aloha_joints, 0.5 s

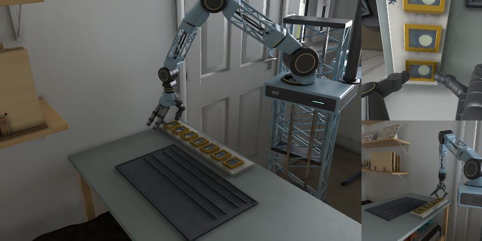R joints 48 49 -18 106 27 29 -69, 362 -567 51, 0 0 -100, 97 -26 -1, 54, tips 0 -39 163, 30 124 158, 0 39 167, -30 125 157. Torso joints 577. Base. Camera 1634 594 882, -68 -59 -43, -64 77 -3
[0.843, 0.860, -0.306, 1.845, 0.477, 0.512, -1.210, 0.36, 0.000, -0.039, 0.163, 0.030, 0.124, 0.158, 0.000, 0.039, 0.167, -0.030, 0.125, 0.157, 0.577, 0.000, 0.000, 0.000]

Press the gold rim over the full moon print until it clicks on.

[0.849, 0.875, -0.297, 1.842, 0.481, 0.498, -1.213, 0.31, 0.000, -0.038, 0.164, 0.030, 0.122, 0.159, 0.000, 0.031, 0.161, -0.030, 0.121, 0.161, 0.577, 0.000, 0.000, 0.000]
